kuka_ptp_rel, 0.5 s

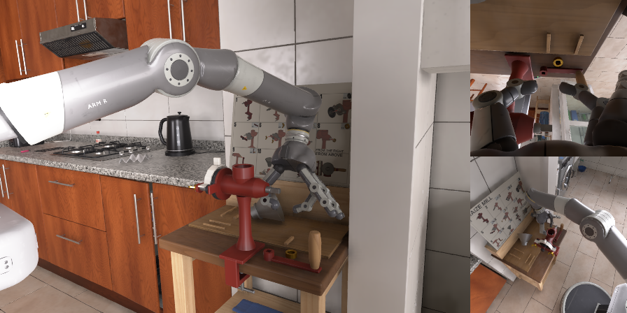R joints 18 65 11 45 -56 115 35, 680 -190 106, -40 -6 -91, 14 -99 0, 38, tips 0 -32 158, 30 125 157, 0 29 160, -30 125 157. Torso joints 796. Base. Camera 10 -628 389, 73 66 -18, 66 -75 -4

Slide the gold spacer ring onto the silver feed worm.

PTP_REL {A1 1.61, A2 1.26, A3 0.31, A4 3.06, A5 1.94, A6 -5.76, A7 2.88}
GRIP(38.5)
